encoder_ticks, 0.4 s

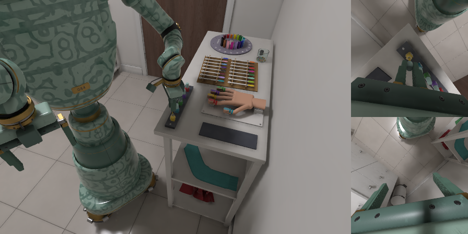R joints 102 40 -107 120 -117 91 -128, 380 -154 1059, 0 0 -100, 0 100 0, 110. L joints -3 42 -20 127 81 -126 155, 281 283 890, 0 1 -100, -95 31 0, 15. Torso joints 425. Base. Camera 800 -73 1486, -56 40 -72, 59 81 0
3209,2507,826,3413,713,3087,586,110,2017,2530,1825,3498,2974,614,3809,15,425,0,0,2048

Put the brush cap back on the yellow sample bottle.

3209,2508,826,3413,713,3087,586,110,2003,2512,1825,3467,2924,654,3761,7,425,0,0,2048
